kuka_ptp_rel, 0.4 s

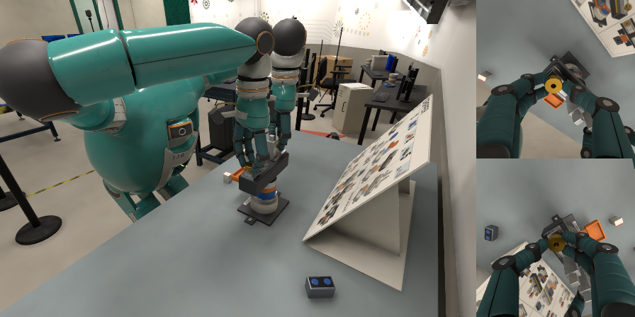R joints 132 74 -85 103 -67 94 98, 485 -199 172, 0 0 -100, -77 64 0, 18, tips 0 -19 145, 12 17 146, -12 16 146. L joints 133 28 -75 69 -73 98 13, 508 -72 171, 0 0 -100, 52 -86 0, 18, tips 0 17 144, 12 -19 147, -12 -17 146. Torso joints 392. Base. Camera 652 -602 433, -38 78 -50, 90 43 -2

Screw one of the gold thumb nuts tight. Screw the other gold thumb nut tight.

R: PTP_REL {A1 -2.24, A2 -0.30, A3 3.22, A4 0.00, A5 -0.99, A6 1.32, A7 -39.99}
R: GRIP(23.3)
R: SET_thumb({thumb_x 0.0, thumb_y -2.2, thumb_z 0.0})
R: SET_index({index_x 0.0, index_y 3.8, index_z 0.1})
R: SET_middle({middle_x 0.0, middle_y 2.3, middle_z 0.1})
L: PTP_REL {A1 2.24, A2 0.66, A3 -3.96, A4 0.15, A5 3.16, A6 -2.33, A7 40.30}
L: GRIP(21.2)
L: SET_thumb({thumb_x 0.0, thumb_y 1.3, thumb_z 0.0})
L: SET_index({index_x 0.0, index_y -1.4, index_z 0.1})
